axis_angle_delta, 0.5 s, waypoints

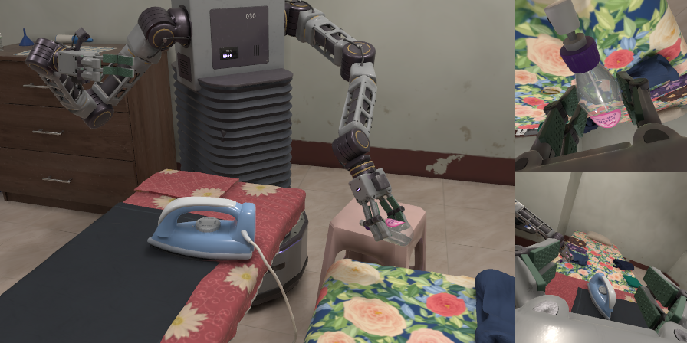R 411 -475 555, 79 61 -7, 62 -78 12, 112. L 817 59 172, 64 9 -76, -13 99 0, 55. Camera 1624 -718 781, -82 42 -39, 46 89 -2

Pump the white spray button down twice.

right position: 3.3 4.2 -2.5; gripper: 8.5
left position: -0.8 0.0 -0.8; rotation: -0.78 0.22 0.59 13.7; gripper: 4.5
